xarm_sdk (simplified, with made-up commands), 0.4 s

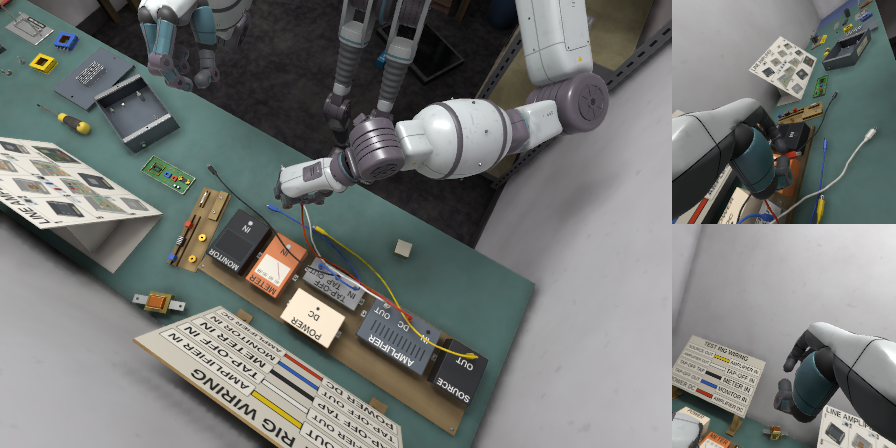R 683 -99 1234, 61 30 -73, 78 -5 63, 5, tips 24 40 133, 26 77 135, 9 54 93. L 693 63 961, 16 -10 -98, -50 85 -16, 1, tips 24 -39 134, 28 -65 136, 9 -56 79. Base. Camera 932 239 1650, -31 -11 -94, -40 92 3
right.set_servo_cartesian([682.9, -98.6, 1234.4, 139.4, -15.7, 99.0])
right.set_gripper_position(35)
right.move_thumb(24.5, 40.2, 133.2)
right.move_index(26.3, 76.8, 135.5)
right.move_middle(8.7, 54.2, 92.8)
left.set_servo_cartesian([693.4, 62.8, 961.0, -170.6, 4.8, -148.8])
left.set_gripper_position(7)
left.move_thumb(23.6, -39.4, 134.5)
left.move_index(27.7, -65.3, 136.3)
left.move_middle(8.6, -56.1, 78.8)
base.move(0.0, 0.0, 0.0)

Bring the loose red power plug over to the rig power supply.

right.set_servo_cartesian([683.1, -98.6, 1234.0, 139.5, -15.6, 99.0])
right.set_gripper_position(37)
right.move_thumb(24.5, 40.3, 133.2)
right.move_index(26.2, 77.3, 135.4)
right.move_middle(8.7, 54.3, 92.1)
left.set_servo_cartesian([728.5, 110.8, 971.1, -171.9, 20.3, -158.2])
left.set_gripper_position(1)
left.move_thumb(25.0, -47.6, 130.5)
left.move_index(29.9, -57.3, 131.3)
left.move_middle(8.6, -56.1, 78.7)
base.move(0.1, 0.2, 0.0)
